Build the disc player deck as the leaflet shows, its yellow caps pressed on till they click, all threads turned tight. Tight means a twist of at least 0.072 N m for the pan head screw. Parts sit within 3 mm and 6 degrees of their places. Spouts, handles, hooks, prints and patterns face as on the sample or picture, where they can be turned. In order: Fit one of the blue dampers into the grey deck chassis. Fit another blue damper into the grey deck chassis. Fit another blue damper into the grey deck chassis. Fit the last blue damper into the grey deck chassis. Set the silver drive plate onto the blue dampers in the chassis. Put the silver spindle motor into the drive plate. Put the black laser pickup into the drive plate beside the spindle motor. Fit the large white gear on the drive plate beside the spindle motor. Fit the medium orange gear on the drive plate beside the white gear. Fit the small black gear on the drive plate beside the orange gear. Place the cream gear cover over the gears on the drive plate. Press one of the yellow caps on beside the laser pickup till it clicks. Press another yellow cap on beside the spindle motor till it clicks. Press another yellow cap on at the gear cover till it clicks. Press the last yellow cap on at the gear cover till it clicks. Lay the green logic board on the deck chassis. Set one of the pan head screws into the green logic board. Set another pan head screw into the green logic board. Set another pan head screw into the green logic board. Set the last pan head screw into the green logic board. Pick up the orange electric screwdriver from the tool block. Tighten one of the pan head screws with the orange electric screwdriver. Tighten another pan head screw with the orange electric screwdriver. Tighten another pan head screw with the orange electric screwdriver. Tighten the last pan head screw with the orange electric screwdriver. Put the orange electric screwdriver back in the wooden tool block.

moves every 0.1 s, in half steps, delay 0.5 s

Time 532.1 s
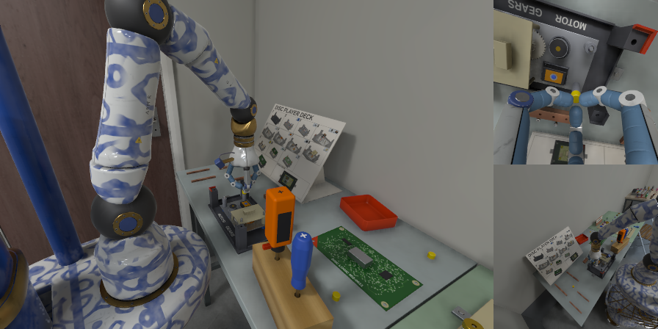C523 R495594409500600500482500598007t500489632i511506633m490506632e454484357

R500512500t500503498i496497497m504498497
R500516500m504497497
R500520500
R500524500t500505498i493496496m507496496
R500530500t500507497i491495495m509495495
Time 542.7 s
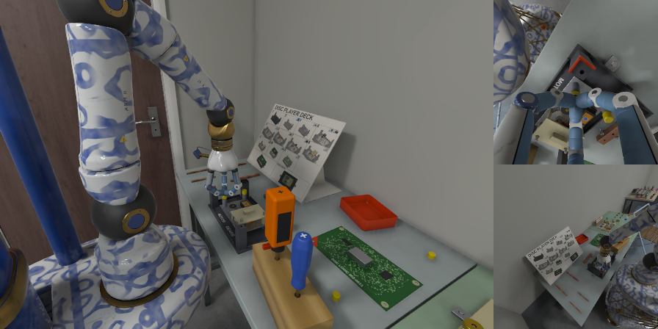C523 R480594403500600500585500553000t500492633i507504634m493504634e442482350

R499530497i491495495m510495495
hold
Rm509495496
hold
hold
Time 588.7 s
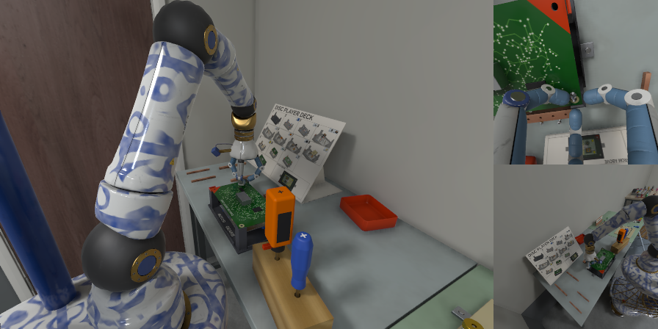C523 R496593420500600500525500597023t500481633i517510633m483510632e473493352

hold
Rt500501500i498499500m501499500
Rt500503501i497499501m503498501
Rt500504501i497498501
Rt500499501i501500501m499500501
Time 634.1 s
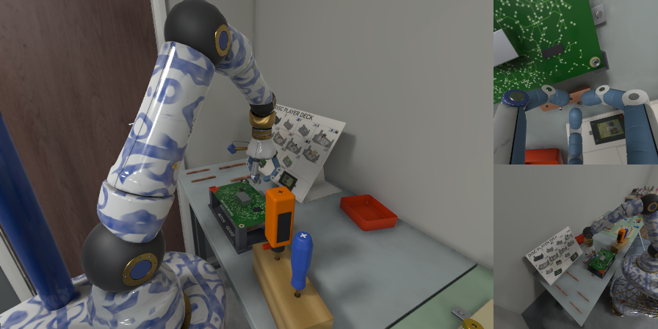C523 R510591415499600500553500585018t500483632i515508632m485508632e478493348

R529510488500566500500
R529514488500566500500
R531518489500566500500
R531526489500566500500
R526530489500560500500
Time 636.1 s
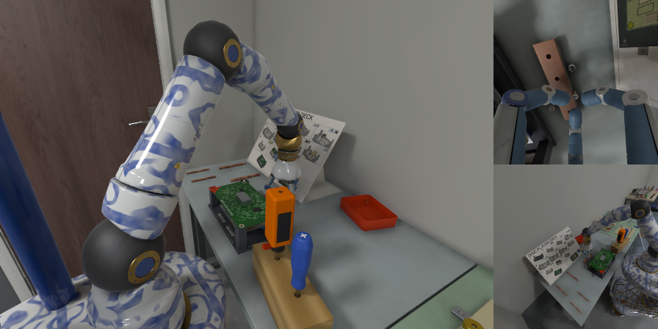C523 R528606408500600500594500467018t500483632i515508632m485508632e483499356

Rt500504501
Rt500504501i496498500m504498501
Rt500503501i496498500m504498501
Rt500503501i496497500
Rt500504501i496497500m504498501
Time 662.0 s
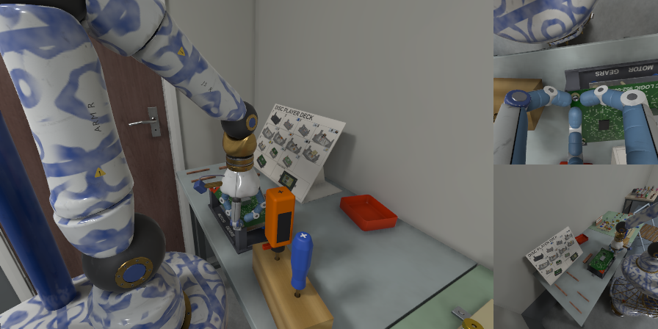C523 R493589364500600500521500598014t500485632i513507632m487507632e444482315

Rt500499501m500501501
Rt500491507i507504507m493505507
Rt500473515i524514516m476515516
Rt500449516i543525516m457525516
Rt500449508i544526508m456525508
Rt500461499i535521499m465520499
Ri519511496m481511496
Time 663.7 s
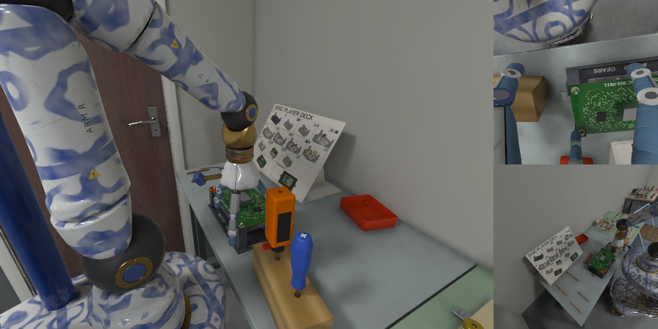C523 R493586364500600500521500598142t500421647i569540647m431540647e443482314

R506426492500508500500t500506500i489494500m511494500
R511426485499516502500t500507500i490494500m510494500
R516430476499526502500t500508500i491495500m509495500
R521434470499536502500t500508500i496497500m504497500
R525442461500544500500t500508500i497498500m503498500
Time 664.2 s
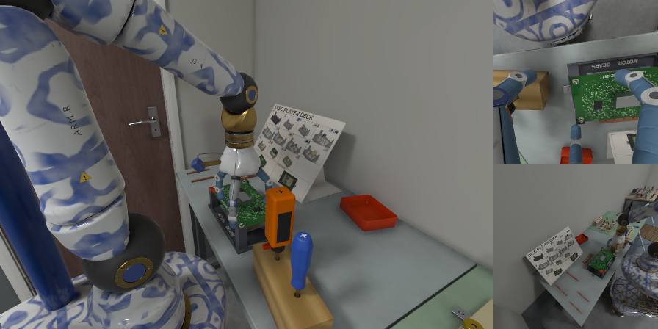C523 R493574364500600500522499598110t500436647i554531647m446531647e437483310

R528452458500546500500t500508500i498499500
R528464458499548502500t500501500i494497500m506497500
R528470458497548501500t500501500i499499500m501500500
R529474456497548501500t500502500i498499500m502499500
R529474456498548499500i502501500m498501500
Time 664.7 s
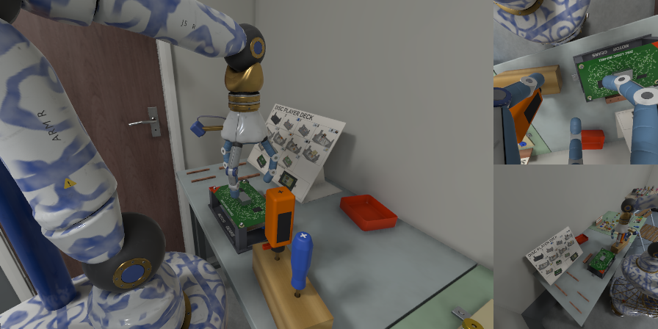C523 R497556358500600501543499590083t500447647i542524647m458524647e433484307

R528476458500548500500
R528480459500548500500
R526486463500542500500
R521494470498534499500
R515502480498524499500
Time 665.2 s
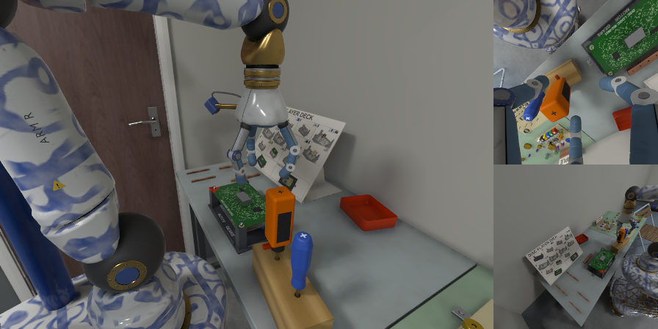C523 R504547347499600500577500564075t500452647i539522647m462522647e432484309

R507508488498514499500
hold
R501502498
hold
hold
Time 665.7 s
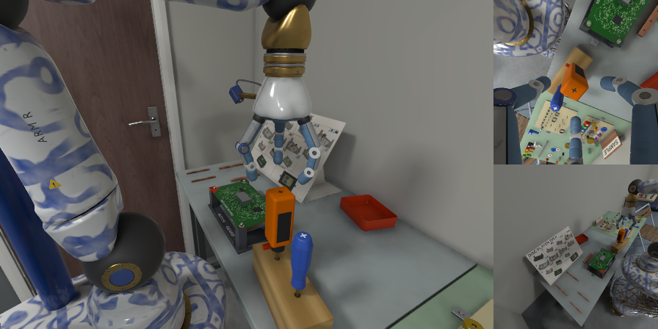C523 R510543337500600501595500532076t500454647i540523647m460523647e433483311

R501514503
R500532504
R500554504
R499568502
R499578502
R500578500
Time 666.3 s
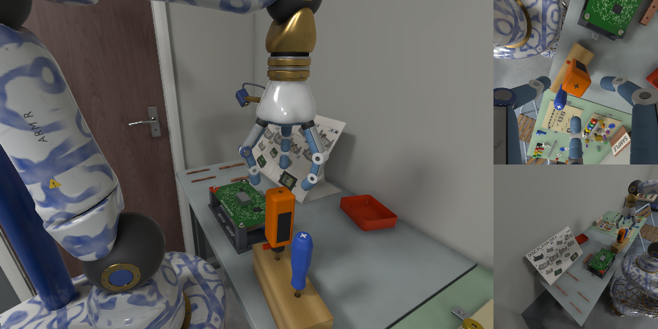C523 R511545336500600500596500528076t500454647i540523647m460523647e433483312

R500566500
R500548500
R500534500
R500526500
R500514500
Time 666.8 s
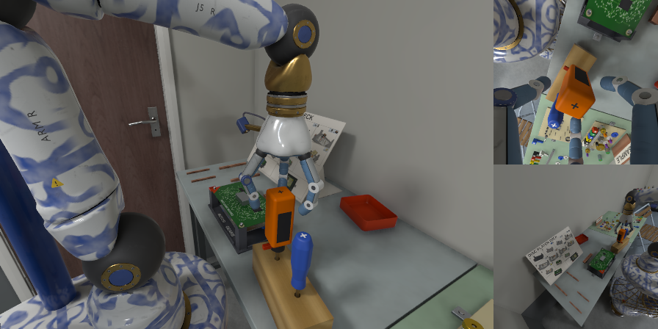C523 R511561337500600500596500528076t500454647i540523647m460523647e436483312

hold
hold
Rt500503500i498499500m502499500
Rt500505500i496498500m504498500
Rt500505500
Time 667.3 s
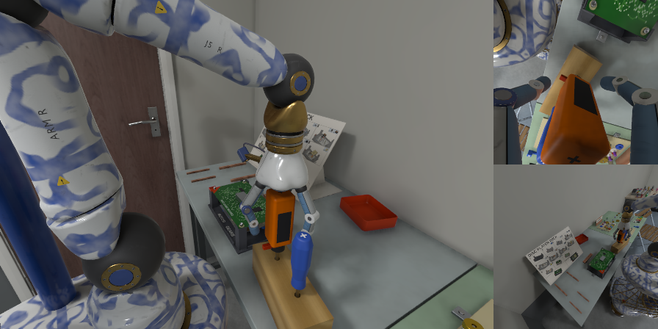C523 R511572337500600500596500528076t500454647i540523647m460523647e438483313

Rt500505500i496497500m504497500
Rt500505500i496497500m504497500
Rt500505500i496497500m504497500
Rt500505500i495498500m505498500
Rt500505500i495498500m505498500
Rt500505500i495498500m505498500
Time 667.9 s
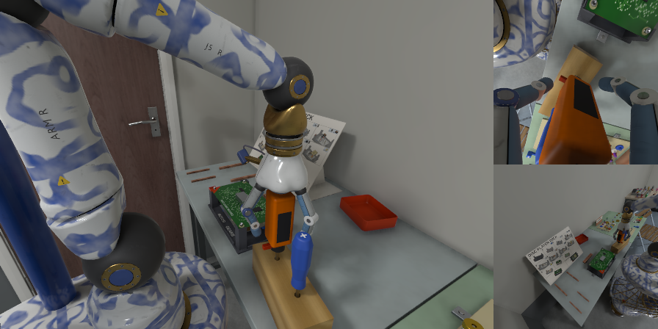C523 R511572337500600500596500528068t500458647i537521647m463521647e438483313

Rt500505500i495497500m505497500
Rt500505500i496497500m505497500
Rt500505500i496497500m500499500
Rt500505500i499500500
Rt500505498i492496497m508495497
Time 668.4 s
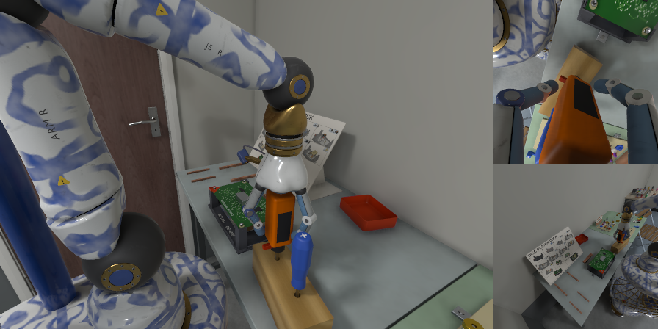C523 R511572337500600500596500528053t500466647i530518647m470518647e438483313

Rt500517493i477487489m525486489
Rt500527486i465479478m537479478
Rt500530483i462478474m539479474
Rt500529484
hold
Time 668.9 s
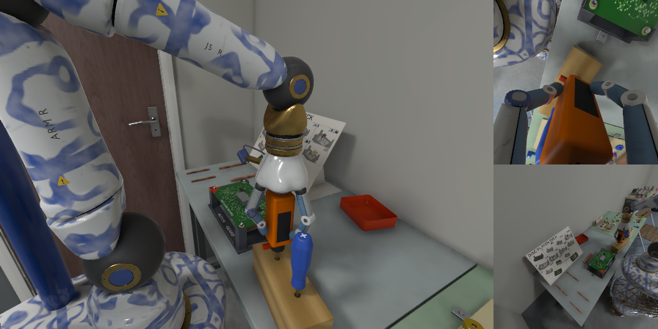C523 R511572337500600500596500528045t500473647i527516647m472516647e438483313

hold
Ri462480475
hold
R500496500
hold
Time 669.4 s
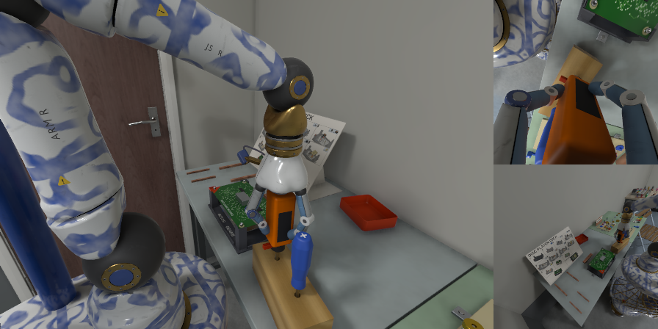C523 R511572337500600500596500528039t500475645i525514646m474514646e438483313

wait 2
R500484500
R500466500
R498440499
R498418499e480502502
R498402504
R493404512i462481474m539481474
R475432539500498500500
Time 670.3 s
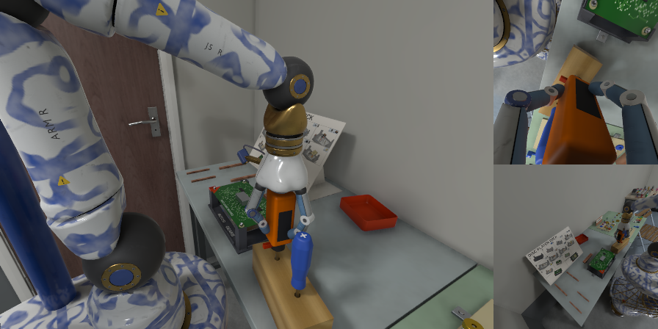C523 R511570337500600500596500528039t500475645i525514646m474514646e437483312

R455464566
R447490582499496502500
R443504585501494503500
R447512580
R451516571502496501500
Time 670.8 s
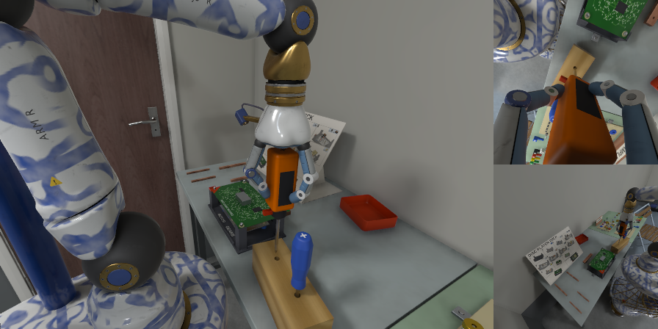C523 R510549339501600500596499528039t500476645i525514646m474515646e432483312

R469522548
R486524524
R494516508
hold
Rt500527486i461481474
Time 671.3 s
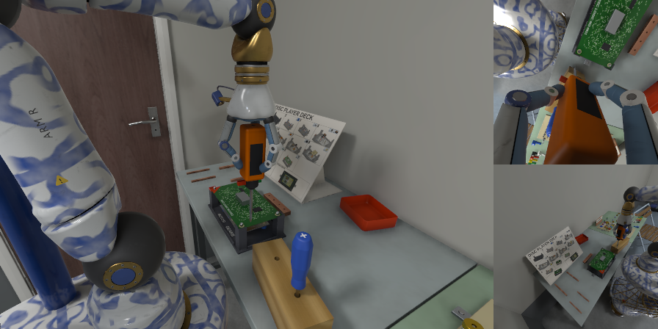C523 R496548359500600500595500532039t500476645i525514646m474515646e430484312

hold
hold
hold
hold
R500500500
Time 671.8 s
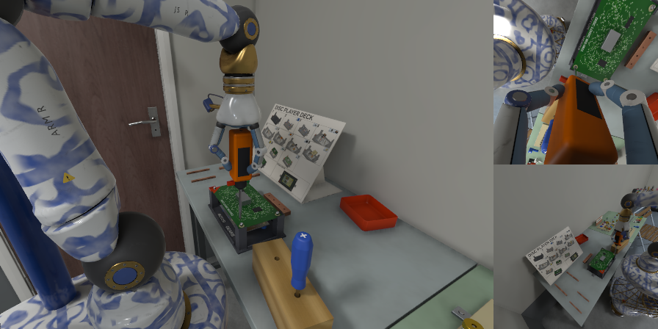C523 R493552364500600500595500533039t500476645i525514646m474515646e431484312

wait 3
R501504498501500498500
R500512496503500497500t500526486i460482473m540481474
R500514496
R501512498
R500512500
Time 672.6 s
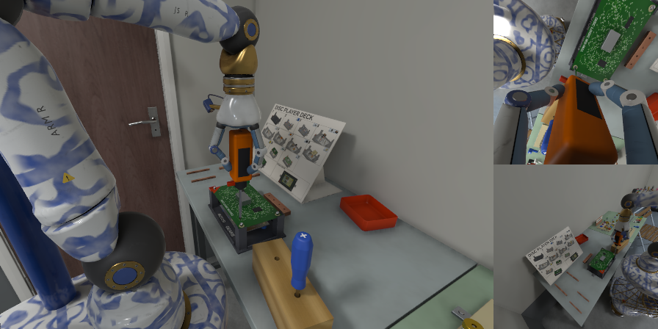C523 R493552364500600500595500533039t500476645i525514646m474515646e431484312

R500510500
hold
R500506500
hold
hold
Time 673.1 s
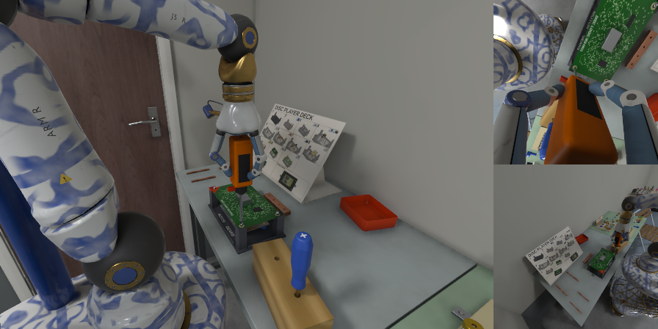C523 R493556364501600502594498533039t500476645i525515646m474515646e430484311

R500508500
Rt500525488
hold
hold
hold
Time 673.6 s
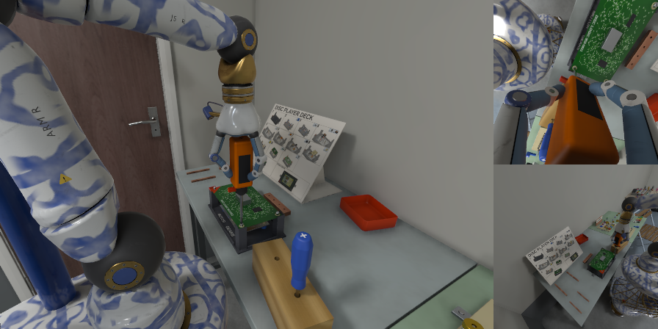C523 R493556364501600502594498533039t500476645i525515646m474515646e430484311

hold
hold
R500508500
hold
hold
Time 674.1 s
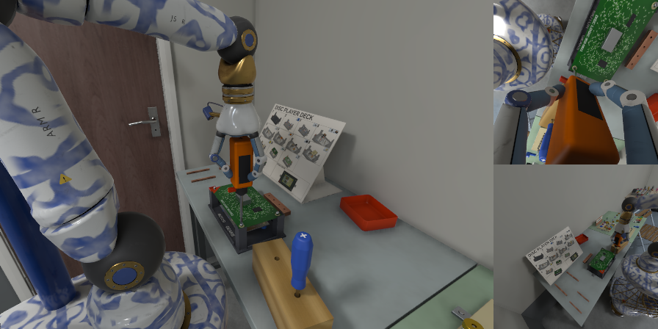C523 R493556364501600502594498533039t500476645i525515646m474515646e430484311

hold
Rt500524488i459482472m541481473
hold
R498508499
Ri460482473m540482474
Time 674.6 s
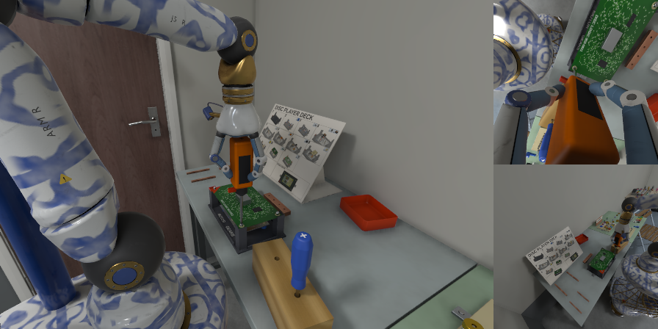C523 R493556364501600502594498533039t500476645i525515646m474515646e430484311

hold
R500508500
hold
R500508500
hold
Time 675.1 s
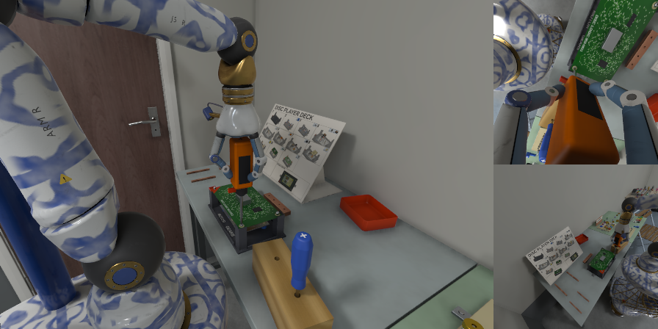C523 R493557364502600502594498533039t500476645i525515646m474515646e430484311

hold
hold
hold
R500508500
Rt500523489i458484473m540479473
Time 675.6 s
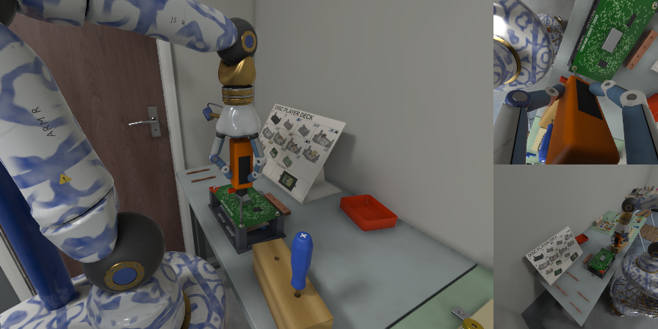C523 R493557364502600502594498533039t500476645i525515646m474515646e430484311

R499508502i455488473m535476474
Rt500521490i450493472m529471475
Ri448495472m527468475
Rt501520491i448495472m527467476
Rt501520490i447496471m526466475
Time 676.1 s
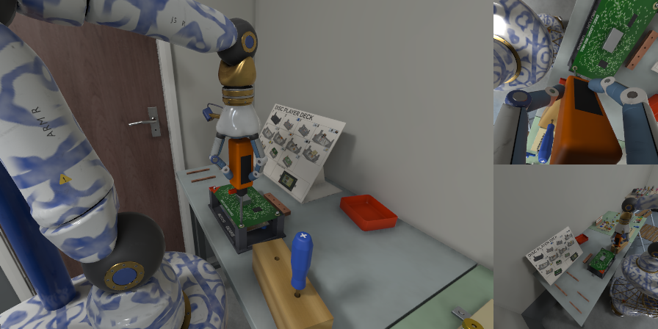C523 R493557363501600502594498534040t500478644i533508646m484522644e430484311

hold
Rt501520491i446498471m526465475
Rt501520490i446499470m526464474
Rt502520491m525464474
Rt502520491i445500470m525463474
R498492499t502521490m524463474
R497474503t502521490
R486452522t502522489m524463474
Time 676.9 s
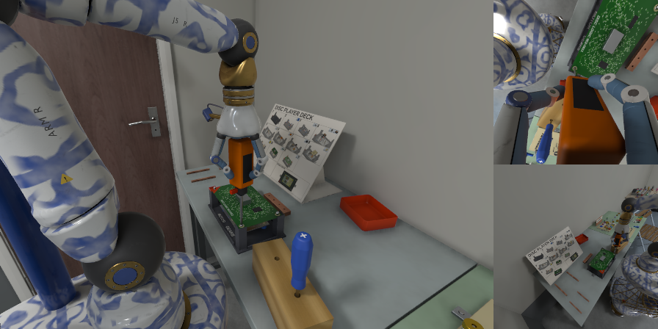C523 R493557364501600502594498535039t500478644i533508646m484522644e430484311

R475432546t500527485i456485474m529474476
R462432575
R456474590i475472479m548488471
R456496601
R452496599i474473480m547487471
R451498599502500501500i466477477m541483473
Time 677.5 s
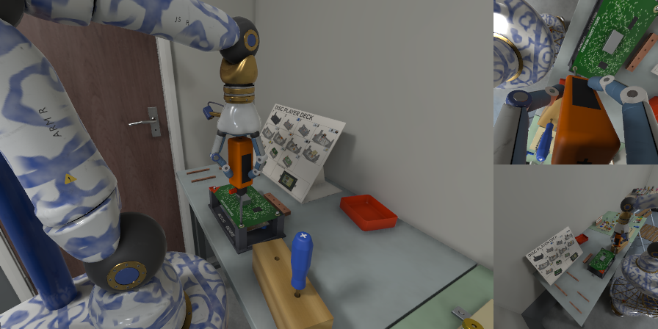C523 R492553367500600501594499535039t500475646i523516646m472511647e431484312

R454500596i459482474m534479476
R458508586i454487473m527475480
R466516572
R476524548502498501500i454487473m527474479
R487526527
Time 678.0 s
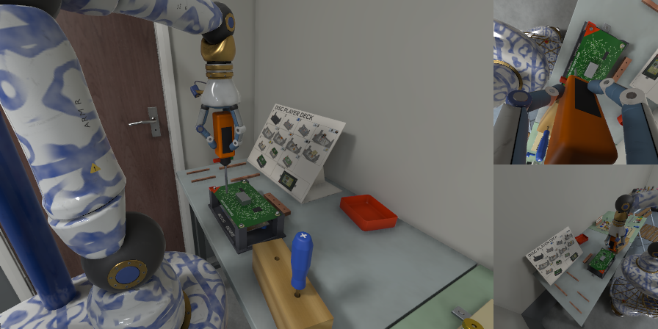C523 R481547390502600501594498533039t500476645i532508646m482518644e443482319

R494516510i456485473m531476477
hold
Rt500527485i459483474m535478475
hold
R501500498
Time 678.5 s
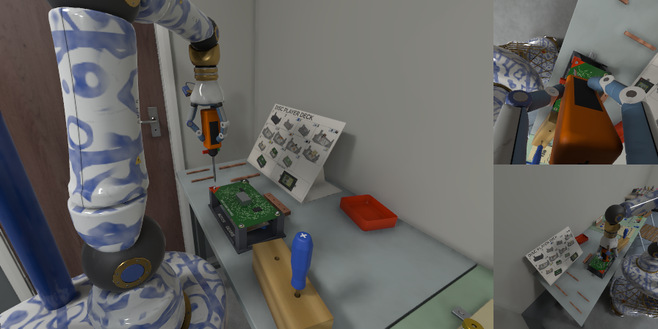C523 R472551408501600501594498534038t500476645i530510647m479517646e455482328

R503506499
R503512499501500498500
R501514498
R501512498
R501510498
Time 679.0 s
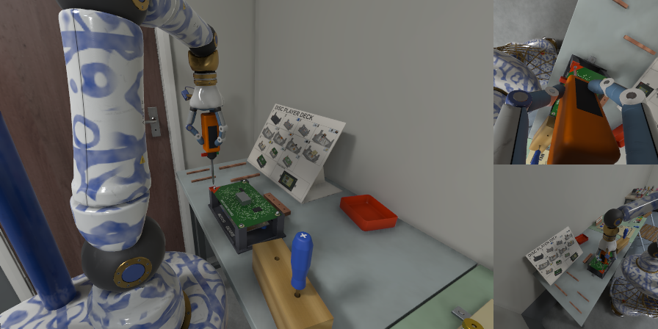C523 R472552409501600502594498534038t500476645i528512646m477515646e455482328

R500510500
R500510500
R500510500500500500500
hold
hold
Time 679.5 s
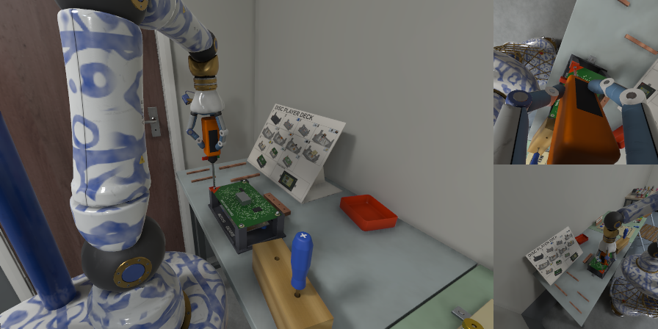C523 R472556409502600502594497534038t500476645i528512646m477515646e455482328

hold
hold
hold
R502510501
Rt500526486i459484474m536478474
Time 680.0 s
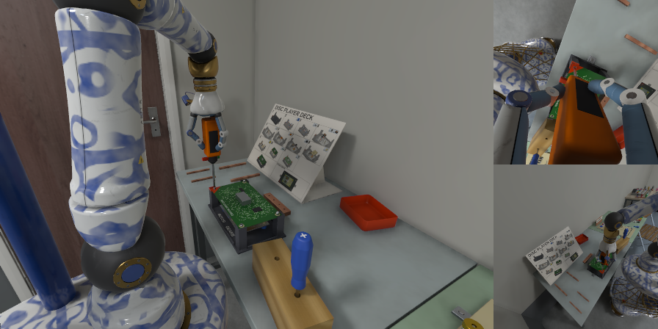C523 R472556409502600503594497534038t500477645i528512646m477516646e455482328

hold
R500510500
hold
hold
hold
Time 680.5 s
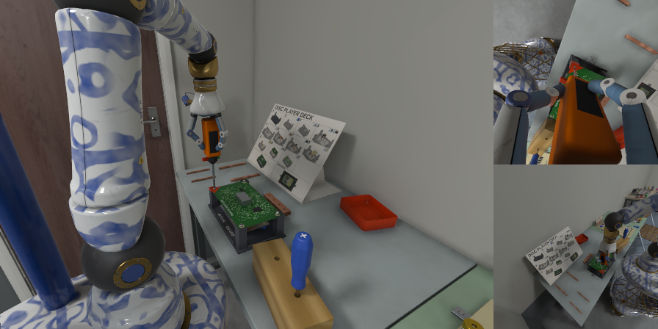C523 R472556409502600503594497534038t500477645i528512646m477516646e455482328

hold
R500510500
hold
hold
hold
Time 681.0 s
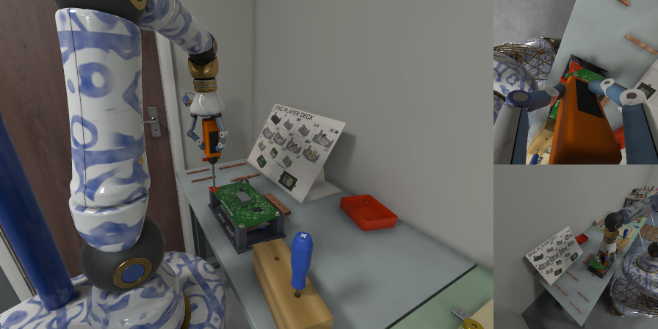C523 R472556409502600503594497534038t500477645i527513646m476515646e455482328

hold
hold
R502510501
hold
hold
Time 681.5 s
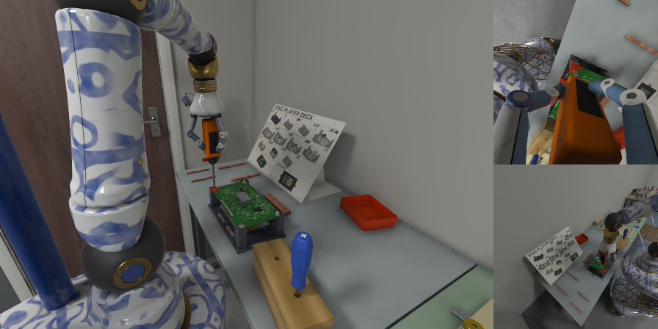C523 R472557409502600503594497534038t500477645i527513646m476515646e455482328

R500508500
hold
hold
Rt500525487i458485475m536477474
hold
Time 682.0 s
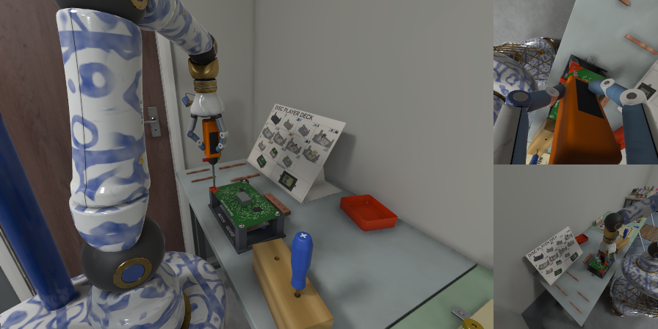C523 R472557409502600503594497534038t500477645i527512646m476516646e455482328

Rt500524487i455489475m532474475
Ri452492474m529471475
R499508502t500523488i451494474m527468475
hold
Ri450495474m527467475
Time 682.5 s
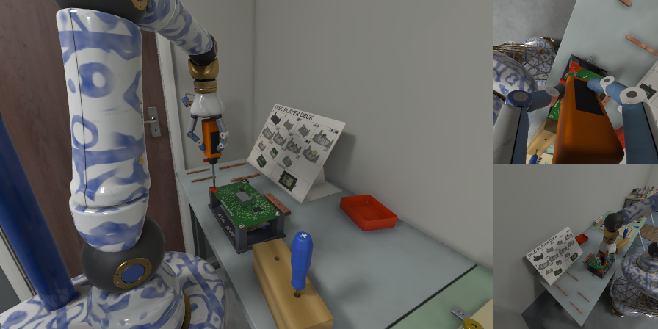C523 R472557409502600503594497535038t500478644i531508646m481520645e455482328

hold
Ri449496473m526466474
hold
Rt501522489i448498473m526465474
hold
R500496500t501522488i448499472m526464473
R504482502
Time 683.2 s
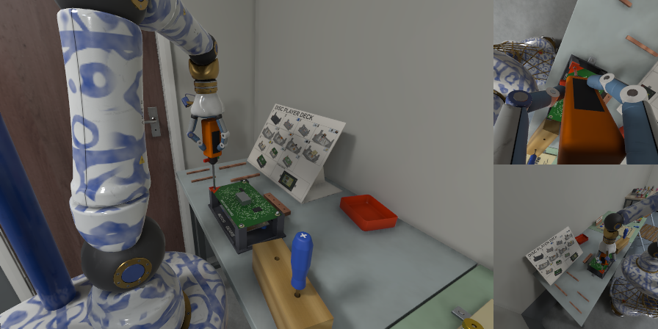C523 R472557409502600503593497536038t500478644i533507646m483521644e455482328

R520466510t501523488i447500471m526463472
R540452519t500526486i456486475m529475477
R568450530
R583464534503504499500i461482474m535481475
R582498538i463480475m537482474
R570506535
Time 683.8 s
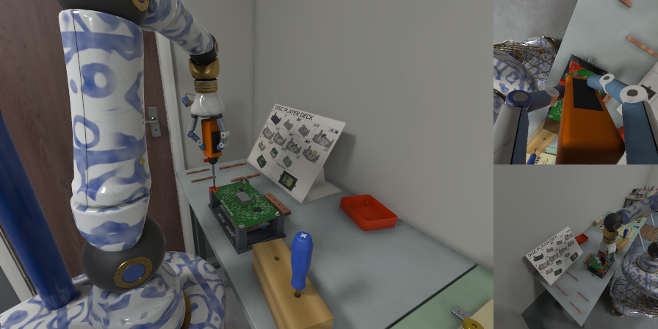C523 R472557409501600502593498536038t500476645i532507646m482518645e457483329

R547510522e542518524
R527514513
R511510505
R502502501
hold
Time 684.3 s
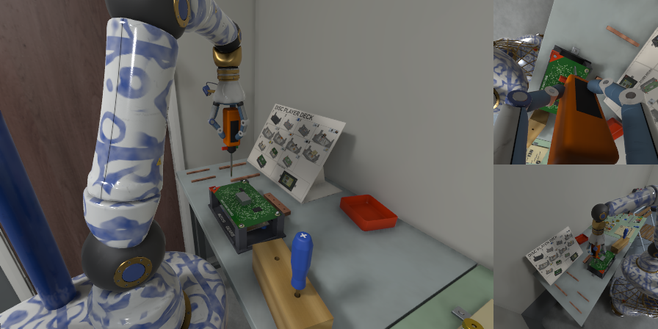C523 R490550417501600502594498535038t500476645i528510646m477513646e470486338

hold
R500502500499500497500
R500508500498500495500
R500512500
R500512500498500499500
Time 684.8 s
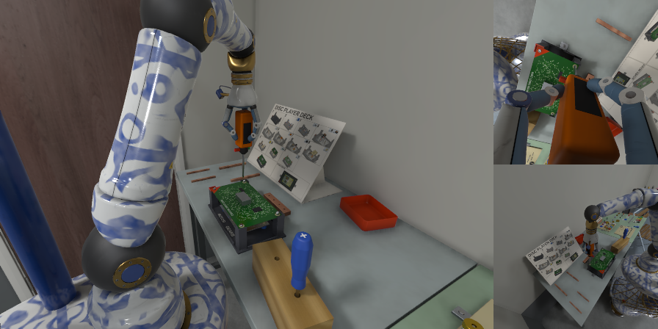C523 R495553420502600503594497534038t500476645i528509646m477514645e473488339

R500510500
R500508500
R501508498
hold
hold
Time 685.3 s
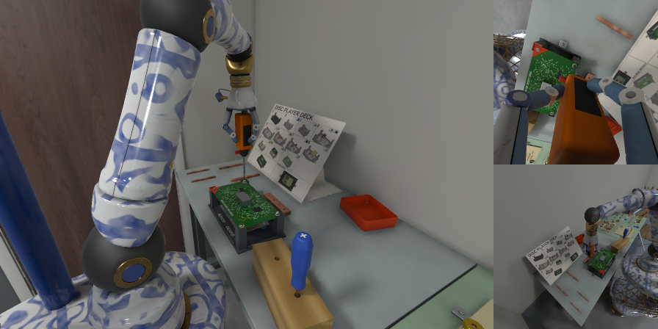C523 R495555420504600501594496534038t500476645i528509646m477514645e474488340

Ri459484475m534480477
R500508500
hold
Rm533479476
hold
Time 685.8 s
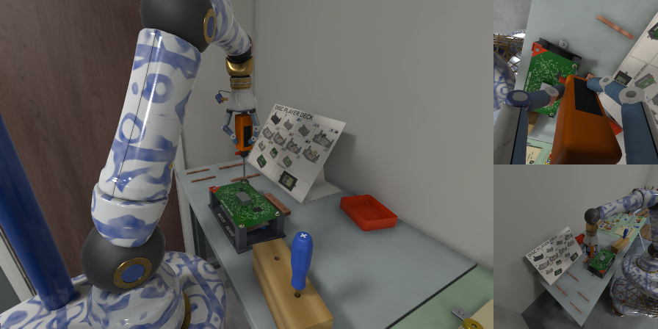C523 R495556420504600501594496534037t500476645i530509646m479515645e474488340

hold
hold
hold
R501508498
hold
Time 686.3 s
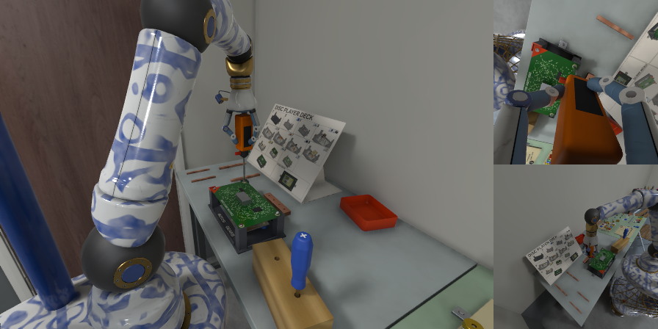C523 R495556420504600501594496534037t500476645i529509646m479515645e474488340

hold
hold
R500508500
Ri458485475m533478477
hold
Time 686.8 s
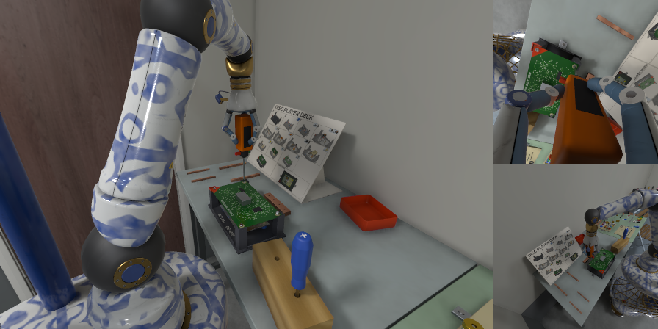C523 R495556420504600501594496534037t500476645i529509646m479515645e473488340

R503508499
hold
hold
R500510500
hold
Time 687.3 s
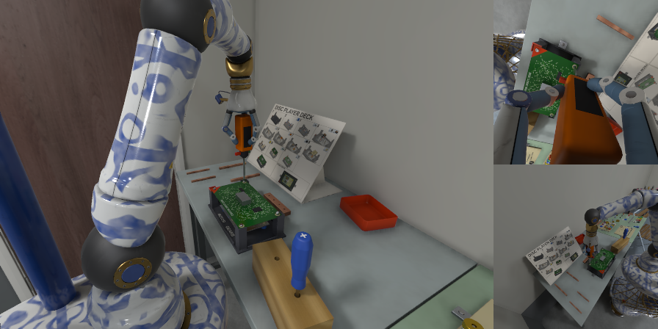C523 R495556420504600501594496534037t500476645i529510646m478514645e474488340

hold
Rm534479476
hold
hold
hold
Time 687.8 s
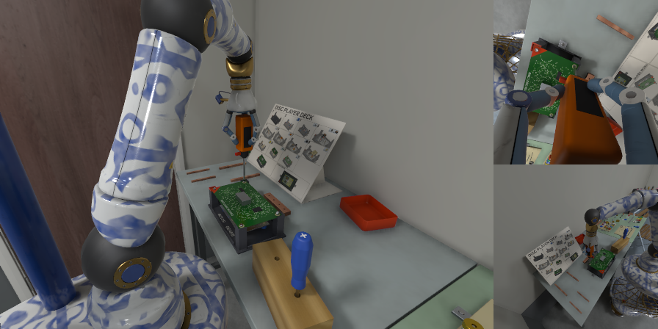C523 R495556420504600501594495534037t500476645i529510646m478514645e474488340

hold
R501510498
hold
hold
hold
